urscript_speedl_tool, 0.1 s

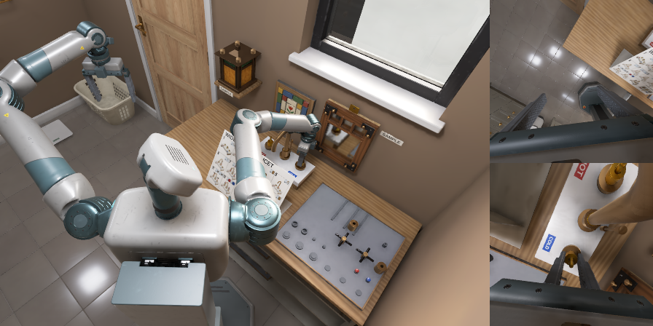R 310 1165 959, -1 100 0, 42 0 91, 30. L -493 766 942, 0 100 0, 100 0 -2, 128. Base. Camera 1279, 2 78 63, 100 -2 0

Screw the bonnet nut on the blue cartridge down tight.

speedl(in_tool([-0.008, 0.003, 0.001, -0.01, 0.00, 2.03]), a=5) # right
rq_move(254) # right
speedl(in_tool([0.000, 0.000, 0.000, 0.00, 0.00, 0.00]), a=5) # left
rq_move(0) # left
set_base([0.000, 0.000, 0.00])
